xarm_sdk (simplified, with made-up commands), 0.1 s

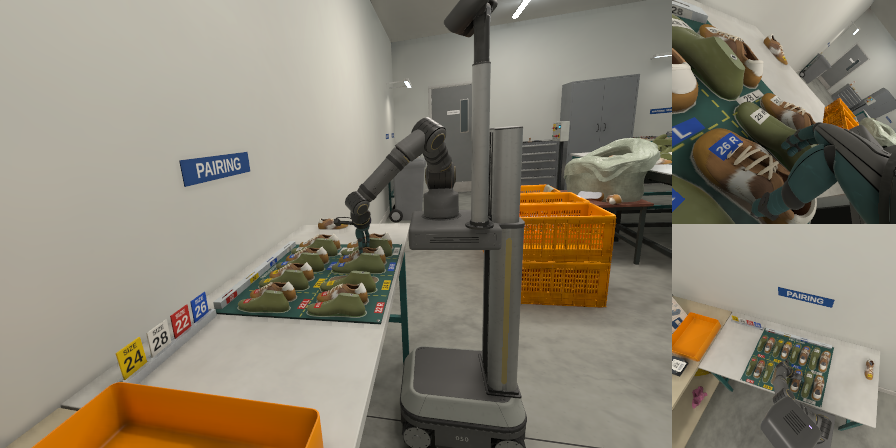R 340 193 63, 0 0 -100, 0 -100 0, 69, tips 13 -2 105, 18 80 105, 3 80 105. Base. Camera 92 1368 464, 27 -93 -24, -96 -26 -9
arm.set_servo_cartesian([339.6, 193.5, 62.6, -179.9, -0.2, -0.2])
arm.set_gripper_position(730)
arm.move_thumb(12.6, -1.9, 104.6)
arm.move_index(17.6, 80.1, 105.1)
arm.move_middle(3.0, 79.9, 105.5)
base.move(0.0, 0.0, 0.0)

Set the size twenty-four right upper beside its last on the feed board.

arm.set_servo_cartesian([353.9, 167.2, 110.6, -180.0, -0.5, -0.3])
arm.set_gripper_position(741)
arm.move_thumb(12.7, -1.6, 104.6)
arm.move_index(17.5, 80.7, 105.0)
arm.move_middle(3.1, 80.8, 105.4)
base.move(-0.1, -0.2, 0.0)
